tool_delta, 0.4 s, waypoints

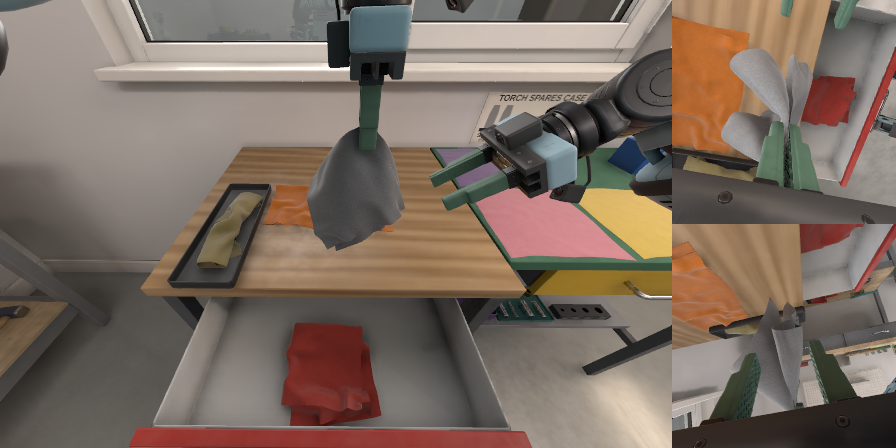R 157 184 281, -83 56 1, -1 0 -100, 48. L 40 116 292, 3 100 0, -4 0 -100, 4. Base. Head 0 42. Camera 1147, 0 67 74, 100 0 0

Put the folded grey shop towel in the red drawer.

R498497573500510500500 L500500500500500500496 B500500500
